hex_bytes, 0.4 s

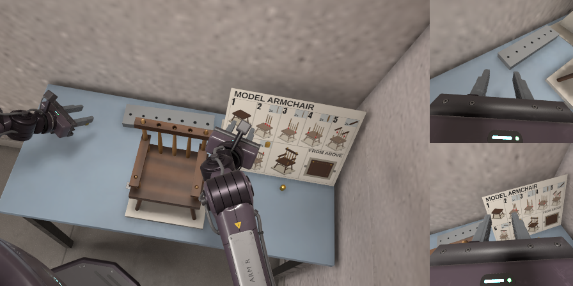R 151 800 433, 33 52 79, 92 0 -38, 38. L -301 1039 589, 57 60 56, 70 0 -72, 43. Base. Camera 1191, 9 89 44, 99 -10 0

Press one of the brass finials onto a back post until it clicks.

8017FB802800800800A895075CA96E92A7F97269B5800800800
